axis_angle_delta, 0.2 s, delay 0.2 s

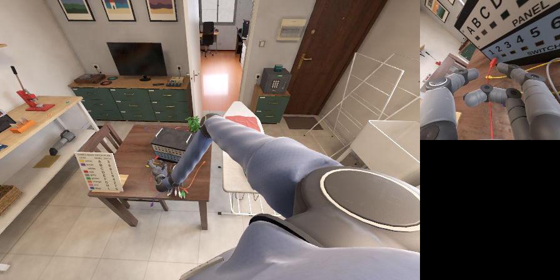R 924 -83 839, 96 -12 -26, -27 -66 -70, 10, tips 0 -34 172, 15 23 178, -15 -26 119. Base. Camera 128 -49 1732, 61 -39 -69, -54 -84 0

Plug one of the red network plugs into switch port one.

position: 0.0 2.3 -1.6; rotation: -0.93 0.26 0.24 46.0; gripper: 1.0; thumb: 0.0 0.0 0.0; index: 0.0 0.0 0.0; middle: 0.0 0.1 -0.1
base: 0.0 0.0 0.0
